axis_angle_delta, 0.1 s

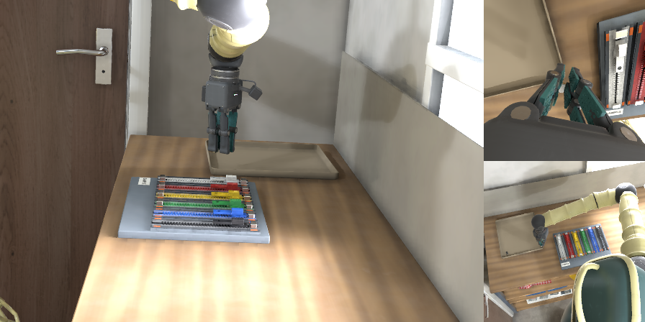R 655 -238 77, 1 0 -100, -89 -45 -1, 11. Base. Camera -389 -1676 509, 59 77 -26, 80 -59 6

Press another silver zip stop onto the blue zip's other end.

position: -5.3 -4.1 0.7; rotation: 0.00 0.00 -1.00 12.0; gripper: 0.0
base: 0.0 0.0 0.0
